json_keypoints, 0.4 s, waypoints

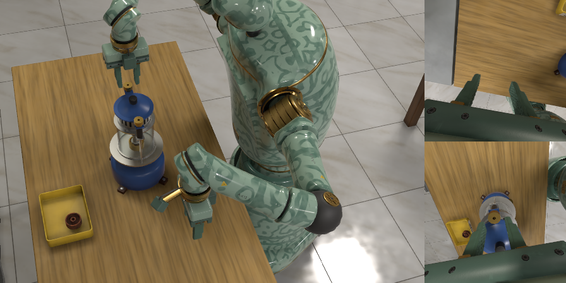R 487 -8 314, 0 0 -100, -100 -7 0, 36. L 427 442 270, 0 -1 -100, 2 -100 1, 55. Base. Camera 636 1118 1361, -22 -62 -75, -96 28 5
{"right": {"points": [487.4, -8.1, 434.0, 514.9, -5.6, 314.0, 459.5, -9.6, 314.0]}, "left": {"points": [427.3, 443.1, 390.1, 428.2, 404.2, 270.6, 426.4, 479.4, 269.7]}, "base": [0.0, 0.0, 0.000]}

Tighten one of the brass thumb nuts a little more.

{"right": {"points": [488.2, -15.1, 413.1, 515.6, -11.6, 293.0, 460.3, -17.6, 293.1]}, "left": {"points": [427.3, 443.7, 389.8, 428.2, 404.8, 270.2, 426.4, 480.1, 269.5]}, "base": [0.2, 0.2, 0.000]}
